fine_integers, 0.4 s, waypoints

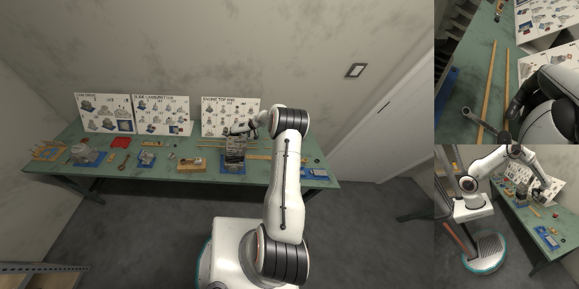R 733 64 835, 6 4 -100, 29 96 5, 9, tips 24 45 155, 25 89 157, 9 62 106, -14 57 94, -30 55 85. Base. Head 3 49. Camera 20 160 1632, 65 3 -76, 5 -100 0
73291,6363,83471,4516,30519,729,900,2427,4492,15471,2470,8879,15675,911,6165,10555,-1440,5665,9409,-2998,5510,8498,0,0,0,538,8635

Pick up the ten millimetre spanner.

73286,6253,80231,4815,30309,753,881,2434,4477,15470,2431,8884,15665,904,6164,10564,-1455,5685,9348,-2946,5495,8504,-6,13,4,562,8636
